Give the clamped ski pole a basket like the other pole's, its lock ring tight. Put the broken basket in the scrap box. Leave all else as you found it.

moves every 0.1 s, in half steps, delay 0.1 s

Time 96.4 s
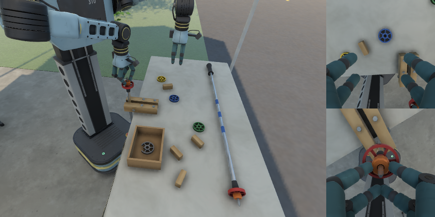C544 R461617417500600500441500419019t518483630i519518630m481505625r481495625e418537359 L523597439500600500483500401066t519541631i519458631m481459631r481541631e515532515

R504498505500550500500t500526487
R504498505500556500500
R504498505500558500500
R506498504500558500500
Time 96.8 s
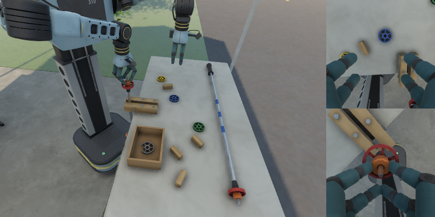C544 R461617418499600500423500436019t518483630i519518630m481505626r481495626e419537360 L523597439500600500483500401066t519541631i519458631m481459631r481541631e515532515

R505498502500558500500
R505498502499558498500
R505498502499558498500
R504498500499556498500e505492509
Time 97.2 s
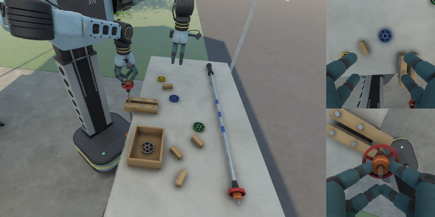C544 R463618419499600500407500463019t518483630i519518630m481505626r481495626e420537361 L523597439500600500483500401066t519541631i519458631m481459631r481541631e515532514

R506498500500556500500
R506498500500556500500
R506498500500558500500
R506498498499558498500
